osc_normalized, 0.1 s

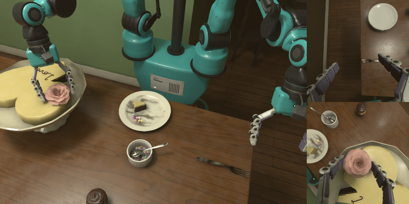R 545 -255 206, 26 22 -94, 65 -76 0, 82. L 532 432 233, 37 7 -93, 19 -98 0, 116. Camera 964 234 806, -62 -22 -76, -34 94 0

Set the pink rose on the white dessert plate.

[0.002, -0.002, 0.048, 0.000, 0.000, 0.000, -0.38, 0.000, 0.000, 0.000, 0.000, 0.000, 0.000, -0.99]
